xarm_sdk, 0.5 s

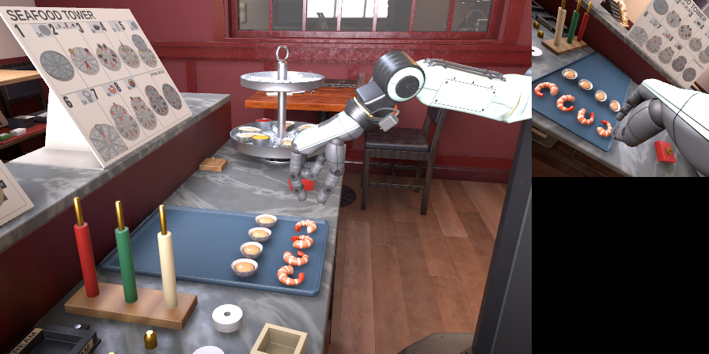R 508 -170 81, 4 -4 -100, 74 -67 6, 7, tips 19 38 149, 21 74 150, 8 52 89, -13 49 80. Base. Camera 959 430 404, -47 -81 -36, -86 50 0
arm.set_servo_cartesian([507.8, -170.2, 81.2, 176.6, 0.3, 47.6])
arm.set_gripper_position(49)
arm.move_thumb(19.2, 37.7, 149.0)
arm.move_index(20.9, 74.3, 150.2)
arm.move_middle(7.8, 52.5, 89.4)
arm.move_ring(-13.4, 48.6, 79.9)
base.move(0.0, 0.0, 0.0)

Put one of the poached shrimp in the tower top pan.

arm.set_servo_cartesian([507.6, -163.3, 58.8, 176.5, -0.1, 48.2])
arm.set_gripper_position(55)
arm.move_thumb(19.1, 37.1, 149.1)
arm.move_index(20.4, 75.1, 150.3)
arm.move_middle(7.8, 52.4, 89.8)
arm.move_ring(-13.4, 48.7, 80.0)
base.move(0.1, 0.0, 0.0)
